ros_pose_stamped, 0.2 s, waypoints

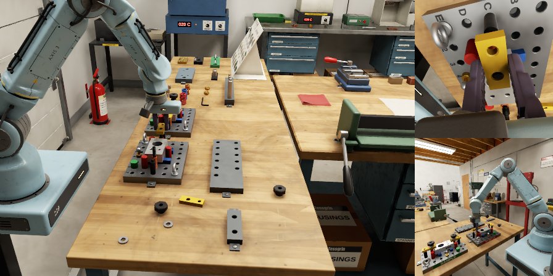R 408 272 86, 0 1 -100, 100 0 0, 24. Base. Camera 617 -812 600, -4 89 -45, 100 5 2
pose: {position: {x: 0.4076, y: 0.2721, z: 0.0863}, orientation: {x: -0.706, y: -0.708, z: -0.003, w: 0.002}}
gripper: {position: 0.0236}
base: {forward: 0.0000, left: 0.0000, turn_left: 0.000}

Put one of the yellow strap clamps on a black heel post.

pose: {position: {x: 0.4072, y: 0.2725, z: 0.0807}, orientation: {x: -0.706, y: -0.708, z: -0.002, w: 0.002}}
gripper: {position: 0.0000}
base: {forward: 0.0000, left: -0.0001, turn_left: 0.000}
